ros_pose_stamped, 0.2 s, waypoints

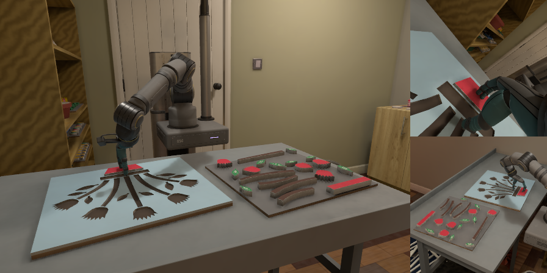R 393 -283 33, -1 -1 -100, -99 -11 1, 54, tips 12 6 105, 18 73 105, 4 72 104. Base. Camera 1215 -286 329, -92 31 -24, 33 94 -2
pose: {position: {x: 0.3927, y: -0.2832, z: 0.0328}, orientation: {x: 0.747, y: -0.665, z: -0.003, w: 0.007}}
gripper: {position: 0.0538}
thumb: {thumb_x: 0.0122, thumb_y: 0.0060, thumb_z: 0.1048}
index: {index_x: 0.0177, index_y: 0.0729, index_z: 0.1051}
middle: {middle_x: 0.0035, middle_y: 0.0720, middle_z: 0.1045}
base: {forward: 0.0000, left: 0.0000, turn_left: 0.000}

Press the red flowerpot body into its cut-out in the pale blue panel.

pose: {position: {x: 0.3924, y: -0.2830, z: 0.0443}, orientation: {x: 0.747, y: -0.665, z: 0.000, w: 0.000}}
gripper: {position: 0.0540}
thumb: {thumb_x: 0.0123, thumb_y: 0.0066, thumb_z: 0.1048}
index: {index_x: 0.0177, index_y: 0.0725, index_z: 0.1053}
middle: {middle_x: 0.0036, middle_y: 0.0734, middle_z: 0.1061}
base: {forward: 0.0007, left: 0.0007, turn_left: 0.000}
